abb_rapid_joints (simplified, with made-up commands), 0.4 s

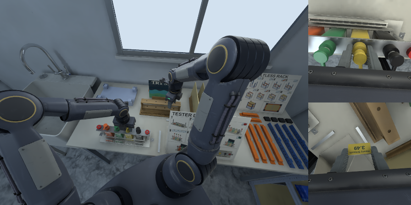R joints -10 20 -29 111 -13 47 -38, 400 -323 208, -1 0 -100, 49 -87 -1, 47. L joints -15 52 23 105 -49 49 40, 390 -19 133, 0 0 -100, -54 -84 0, 29. Torso joints 592. Base. Head -25 52. Camera 41 -33 798, 56 -26 -79, -42 -91 0
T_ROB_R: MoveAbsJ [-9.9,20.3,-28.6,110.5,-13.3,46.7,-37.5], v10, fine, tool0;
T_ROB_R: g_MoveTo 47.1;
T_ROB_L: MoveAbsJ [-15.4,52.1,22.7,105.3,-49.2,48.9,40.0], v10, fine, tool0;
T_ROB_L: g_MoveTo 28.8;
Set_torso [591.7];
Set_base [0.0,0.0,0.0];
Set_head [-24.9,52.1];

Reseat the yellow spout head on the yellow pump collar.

T_ROB_R: g_MoveTo 41.5;
T_ROB_L: MoveAbsJ [-15.5,51.9,22.7,105.6,-49.6,48.6,39.9], v10, fine, tool0;
T_ROB_L: g_MoveTo 41.8;
Set_head [-24.8,52.1];
